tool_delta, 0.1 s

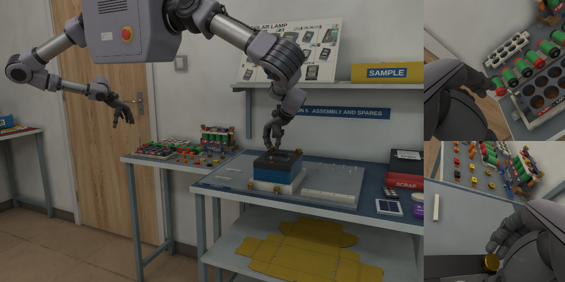R 233 325 1233, 1 100 -1, -47 1 88, 27, tips 15 25 124, 22 68 125, 5 68 125, -11 40 66, -27 37 59. L -447 273 1557, 0 100 0, -48 0 -88, 96, tips 15 12 123, 26 -105 124, 5 -106 125, -16 -106 122, -40 -102 103. Base. Camera 451, -1 23 97, 100 3 0

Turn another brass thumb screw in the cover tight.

R499501498499500448501t500500500i500500501m500501499r500500499l500500500 L500500500t500500500 B500500500
